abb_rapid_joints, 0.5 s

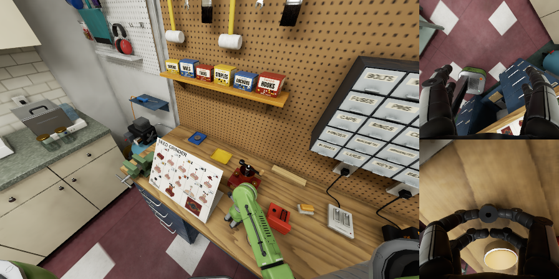R joints -9 -49 80 62 38 -115 109, 375 -149 14, 0 0 -100, 48 -88 0, 24, tips 18 -20 131, 18 19 131, -18 8 127, -18 -8 127. L joints 78 9 86 22 112 158 -138, 179 668 251, 0 0 -100, 99 15 0, 126, tips 18 74 147, 18 -74 147, -18 -74 147, -18 74 147. Torso joints 812. Base. Head -2 42. Camera 115 -1 787, 75 -3 -66, -4 -100 0
T_ROB_R: MoveAbsJ [-9.2,-48.6,80.3,61.8,37.9,-114.7,108.7], vmax, fine, tool0;
T_ROB_R: g_MoveTo 23.9;
T_ROB_R: Set_thumb [18.0,-20.4,130.9];
T_ROB_R: Set_index [18.4,19.5,130.8];
T_ROB_R: Set_middle [-18.4,7.8,126.7];
T_ROB_R: Set_ring [-18.4,-8.1,126.6];
T_ROB_L: MoveAbsJ [78.2,8.5,85.6,22.3,111.5,157.7,-137.8], vmax, fine, tool0;
T_ROB_L: g_MoveTo 126.1;
T_ROB_L: Set_thumb [18.4,74.0,146.6];
T_ROB_L: Set_index [18.4,-74.1,146.5];
T_ROB_L: Set_middle [-18.4,-74.1,146.5];
T_ROB_L: Set_ring [-18.4,74.1,146.5];
Set_torso [812.2];
Set_base [0.0,0.0,0.0];
Set_head [-2.4,41.6];

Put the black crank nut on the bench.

T_ROB_R: MoveAbsJ [-8.9,-47.4,77.9,61.0,36.6,-111.6,107.2], vmax, fine, tool0;
T_ROB_R: g_MoveTo 9.1;
T_ROB_R: Set_thumb [18.2,-13.6,128.0];
T_ROB_R: Set_index [17.4,8.5,125.8];
T_ROB_R: Set_middle [-18.4,7.6,126.6];
T_ROB_R: Set_ring [-18.4,-8.2,126.5];
Set_base [0.1,0.0,0.0];
